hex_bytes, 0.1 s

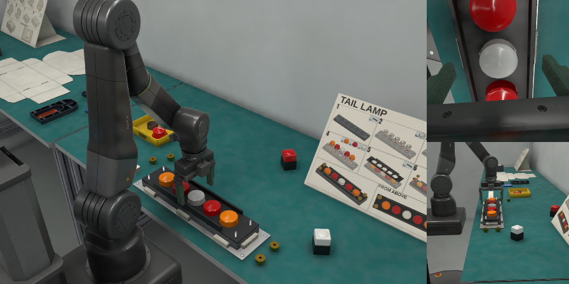R -68 827 990, 0 100 0, 69 0 72, 106. Base. Camera 902, -1 55 83, 100 2 0

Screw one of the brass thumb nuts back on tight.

71E80D79A7FF80078C671800800800
